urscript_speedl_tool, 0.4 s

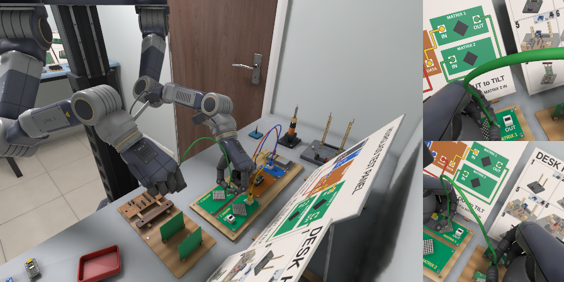R -84 359 374, 20 97 16, 76 -5 -65, 0, tips 18 36 106, 19 54 108, 7 45 63, -10 42 56, -22 42 51. L 50 414 415, -23 91 -36, -77 5 63, 0, tips 18 -35 106, 19 -54 108, 6 -44 64, -10 -41 57, -21 -41 52. Base. Camera 491, 1 53 85, 100 -1 0

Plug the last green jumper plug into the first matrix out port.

speedl(in_tool([-0.086, 0.015, 0.047, 0.08, 0.35, 0.15]), a=5) # right
rq_move(255) # right
set_thumb([0.000, 0.000, 0.000]) # right
set_index([0.000, 0.000, 0.000]) # right
set_middle([0.000, 0.000, 0.000]) # right
set_ring([0.000, 0.000, 0.000]) # right
set_little([0.000, 0.000, 0.000]) # right
speedl(in_tool([0.039, -0.057, 0.063, 0.00, -0.01, 0.01]), a=5) # left
rq_move(254) # left
set_thumb([0.000, 0.000, 0.000]) # left
set_index([0.000, 0.000, 0.000]) # left
set_middle([0.000, -0.001, -0.003]) # left
set_ring([-0.002, -0.005, -0.005]) # left
set_little([0.000, 0.000, 0.000]) # left
set_base([0.000, 0.000, 0.000])
